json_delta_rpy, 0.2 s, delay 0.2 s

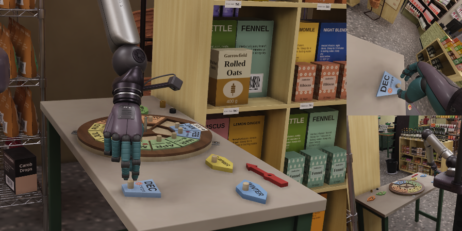R 354 -305 51, 0 0 -100, -41 -91 0, 31, tips 15 24 124, 24 70 125, 6 70 126, -10 40 66, -21 40 59. Base. Camera 0 -1224 437, 42 87 -26, 90 -42 5

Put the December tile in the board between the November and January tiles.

{"arm": {"position": {"x": 0.3, "y": 1.4, "z": -0.5}, "grip": 0.33}}
